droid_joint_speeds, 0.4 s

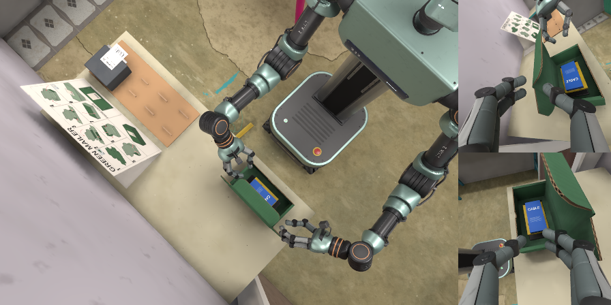R joints 24 -2 82 40 -98 18, 558 -66 993, 6 66 -75, 99 -14 -4, 28, tips 0 -22 145, 12 21 146, -12 24 147. L joints 19 19 86 78 -76 -23, 598 165 1065, 37 -83 -41, -76 -2 -65, 26, tips 0 22 145, 12 -21 147, -12 -21 147. Torso joints 840. Base. Camera 677 -25 2337, -9 -9 -99, -72 70 0

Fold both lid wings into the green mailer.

[0.36, 0.00, -0.11, -0.32, -0.35, -0.12, 0.79, 0.000, 0.000, 0.000, 0.000, 0.000, 0.000, 0.000, 0.000, 0.000, 0.38, -0.15, -0.12, -0.81, -0.58, 1.06, 0.79, 0.000, 0.000, 0.000, 0.000, 0.000, 0.000, 0.000, 0.000, 0.000, 0.000, 0.000, 0.000, 0.000]
